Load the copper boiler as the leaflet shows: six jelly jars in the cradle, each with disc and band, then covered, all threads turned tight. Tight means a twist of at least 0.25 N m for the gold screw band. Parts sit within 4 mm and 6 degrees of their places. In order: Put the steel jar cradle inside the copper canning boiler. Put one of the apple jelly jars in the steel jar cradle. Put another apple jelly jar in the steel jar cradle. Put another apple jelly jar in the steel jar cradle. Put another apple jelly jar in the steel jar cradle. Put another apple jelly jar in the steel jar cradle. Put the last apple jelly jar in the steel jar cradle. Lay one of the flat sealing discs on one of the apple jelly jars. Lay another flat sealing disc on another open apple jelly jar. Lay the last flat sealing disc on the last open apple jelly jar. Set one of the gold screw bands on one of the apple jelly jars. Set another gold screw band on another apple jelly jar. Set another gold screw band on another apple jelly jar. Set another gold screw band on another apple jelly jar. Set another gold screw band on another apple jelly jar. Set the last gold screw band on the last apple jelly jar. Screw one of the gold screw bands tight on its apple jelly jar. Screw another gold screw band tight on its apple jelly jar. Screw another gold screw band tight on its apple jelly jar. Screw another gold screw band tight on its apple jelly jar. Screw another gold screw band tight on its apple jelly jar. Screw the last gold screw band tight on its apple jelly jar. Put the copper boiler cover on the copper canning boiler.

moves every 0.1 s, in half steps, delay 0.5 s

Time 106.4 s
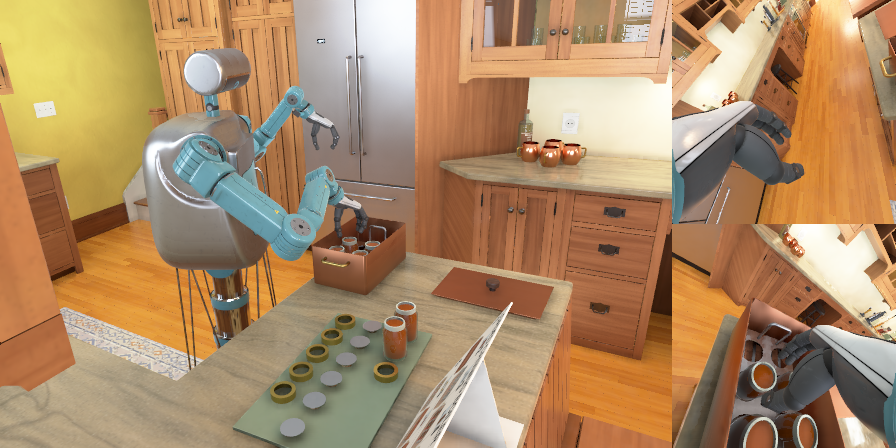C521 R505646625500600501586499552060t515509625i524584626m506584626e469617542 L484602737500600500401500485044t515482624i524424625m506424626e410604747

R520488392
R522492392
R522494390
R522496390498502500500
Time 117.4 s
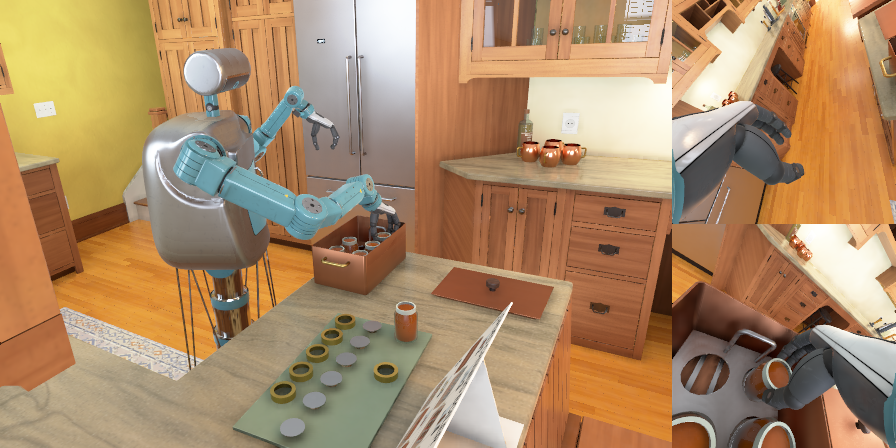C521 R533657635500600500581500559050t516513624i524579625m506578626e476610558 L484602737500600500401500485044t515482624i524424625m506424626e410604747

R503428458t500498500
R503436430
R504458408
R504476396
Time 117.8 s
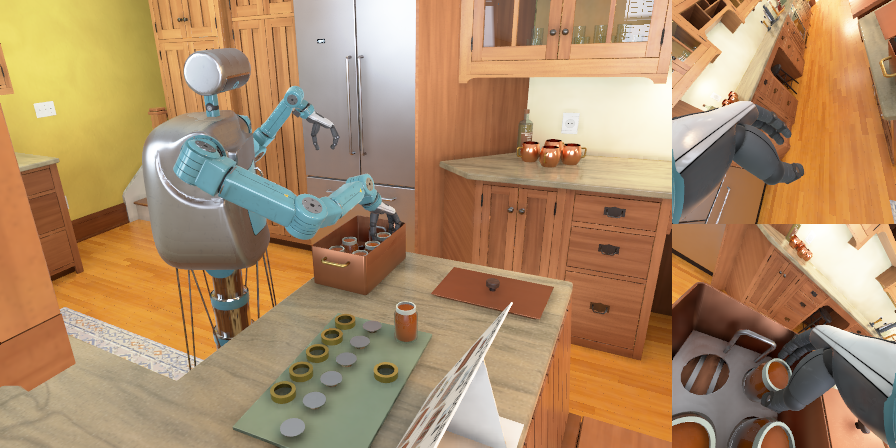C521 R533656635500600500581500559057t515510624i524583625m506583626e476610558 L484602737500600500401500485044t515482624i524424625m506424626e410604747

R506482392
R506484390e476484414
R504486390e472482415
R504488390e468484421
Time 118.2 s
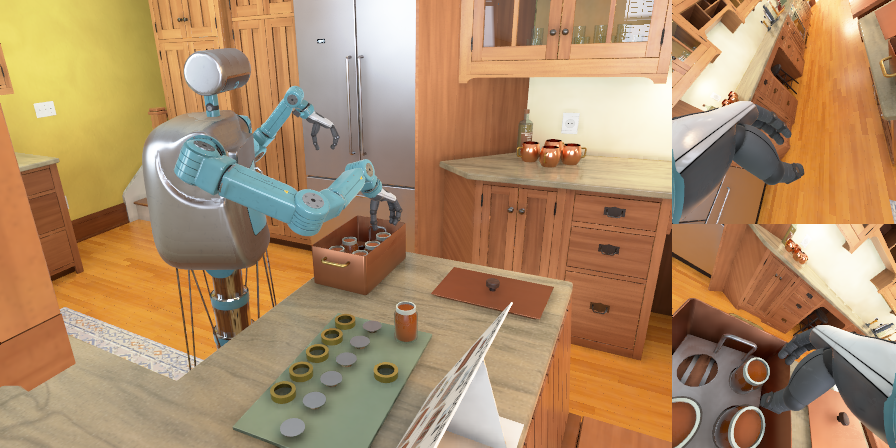C521 R533643627500600501581499559060t515509624i524584625m507584626e479604549 L484602737500600500401500485044t515482624i524424625m506424626e410604747

R504492390e463486427
R506496390e461484433
R506500390
R504504390
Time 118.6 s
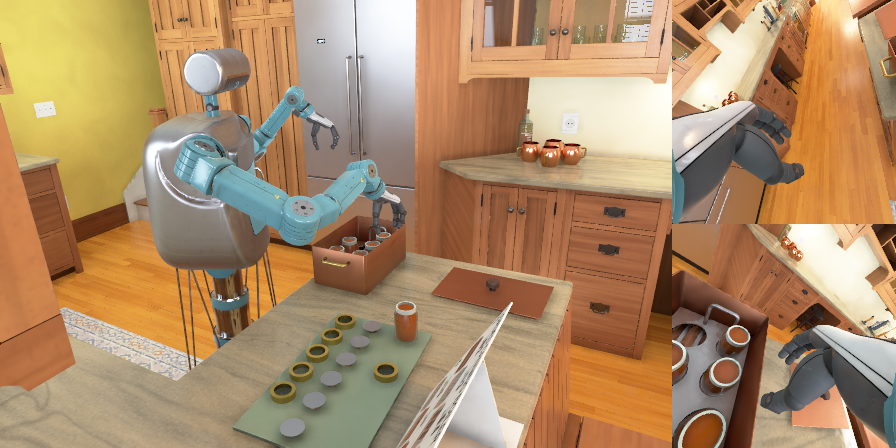C521 R534639605500600501581499559061t515509624i524584625m507584626e474603531 L484602737500600500401500485044t515482624i524424625m506424626e410604747

R504508390
R504510392
R506516392
R506518392
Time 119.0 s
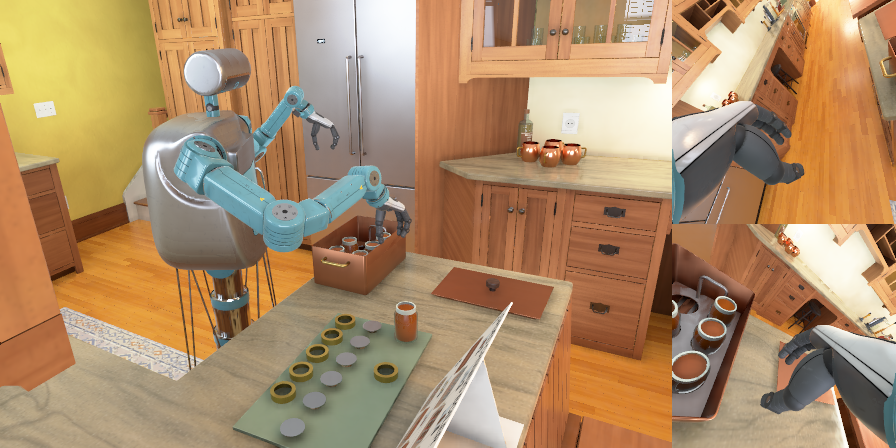C521 R535637582500600500581500559061t515509624i524584625m507584626e466599515 L484602737500600500401500485044t515482624i524424625m506424626e410604747

R504520392
R504520394
R504520396
R504516410
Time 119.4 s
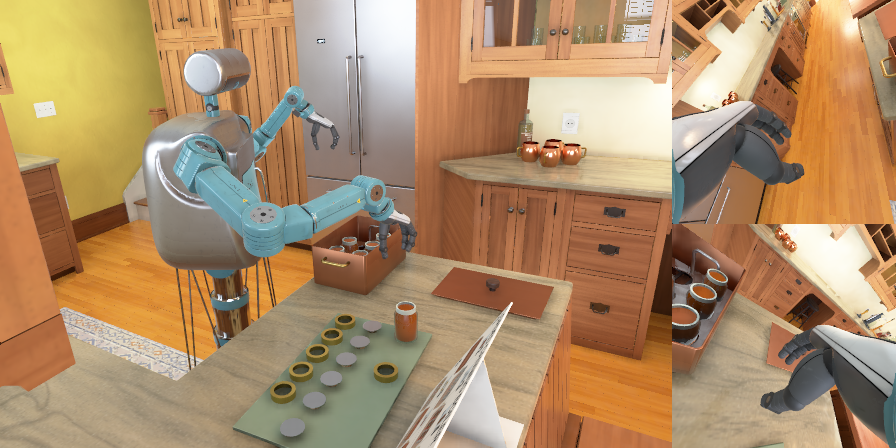C521 R535638559500600501581500559061t515509624i524584625m507584626e457597504 L484602737500600500401500485044t515482624i524424625m506424626e410604747

R503512432
R503508460
R500504484
hold
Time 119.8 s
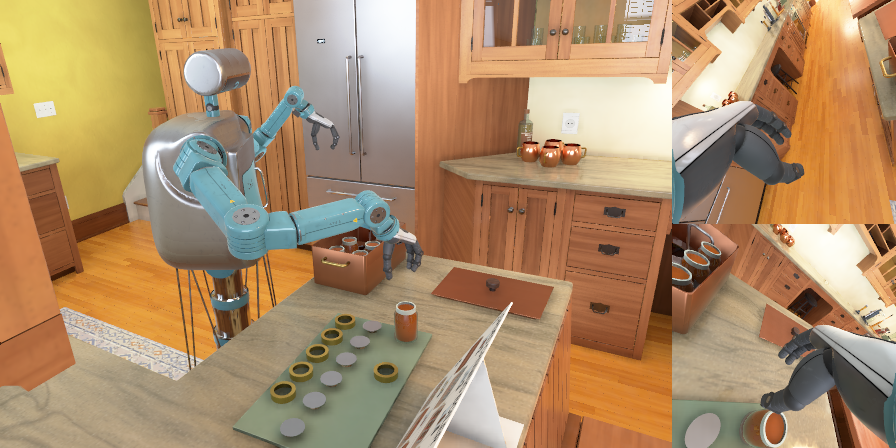C521 R536642536500600501581500559061t515509624i524584625m507584626e450595498 L484602737500600500401500485044t515482624i524424625m506424626e410604747

hold
hold
R502518500e500498500
R504536498498502498500
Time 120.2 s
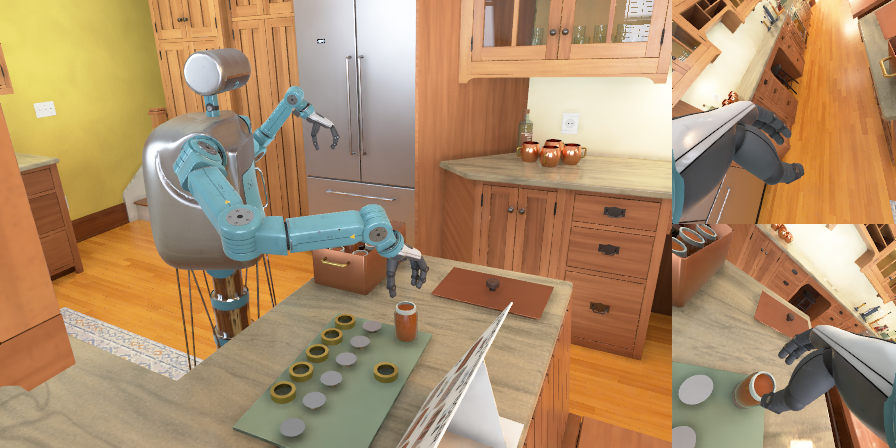C521 R537645521500600501581500559061t515509624i524584625m507584626e448595497 L484602737500600500401500485044t515482624i524424625m506424626e410604747

R502544498
R500544500
R502540500
R500534500
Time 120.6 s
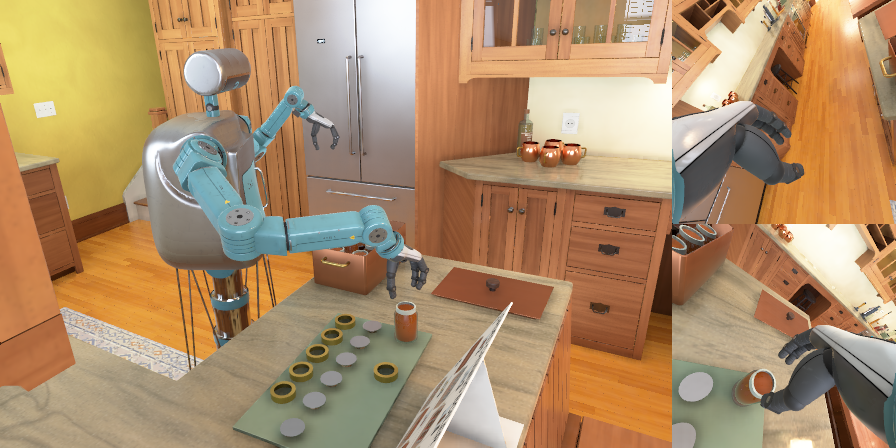C521 R537645521500600500581500559061t515509624i524584625m507584626e448595497 L484602737500600500401500485044t515482624i524424625m506424626e410604747

R500518500
R500506500
hold
Rt500503500i500497500m500497500
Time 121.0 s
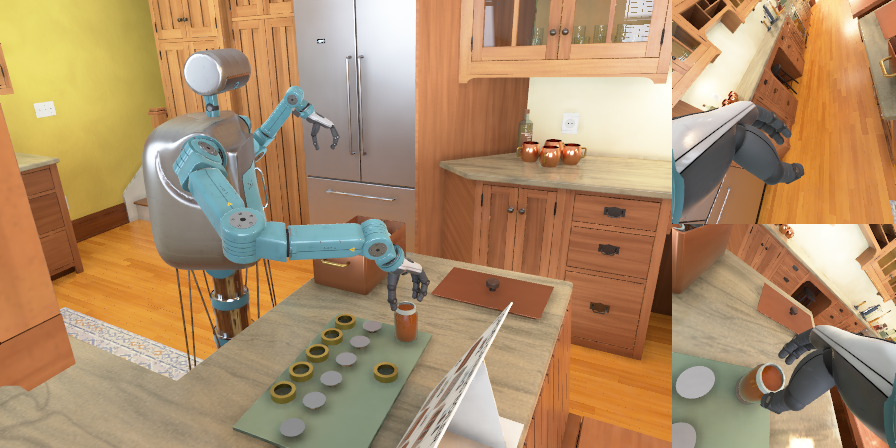C521 R537655521500600500581500558061t515509624i524584625m507584626e449598498 L484602737500600500401500485044t515482624i524424625m506424626e410604747

Rt500505500i500495500m500495500
Rt500505500i500495500m500495500
Rt500504500i500495500m500494500
Rt500504500i500495500m500494500
Rt500504500i500495500m500494500
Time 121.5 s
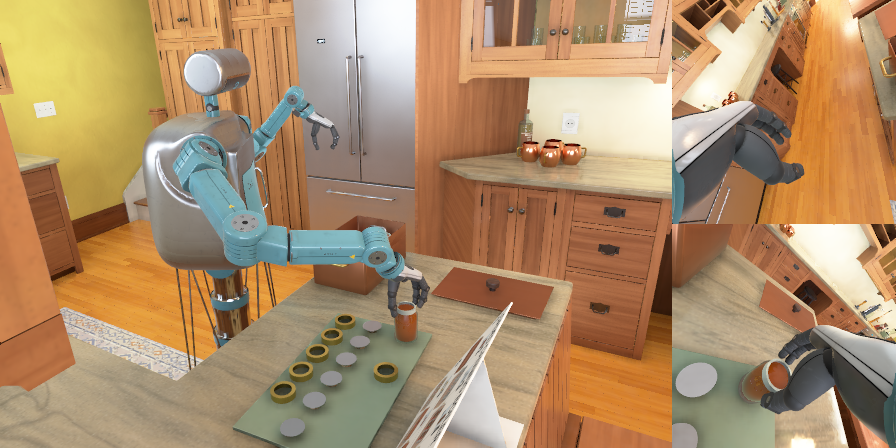C521 R537658521501600500581500558060t515509624i524584625m507584626e449599499 L484602737500600500401500485044t515482624i524424625m506424626e410604747

Rt500504500i500495500m500494500
Rt500499500i500495500m500499500
Rt500506499i499497499m500496498
Rt501520496i499492498m499491496
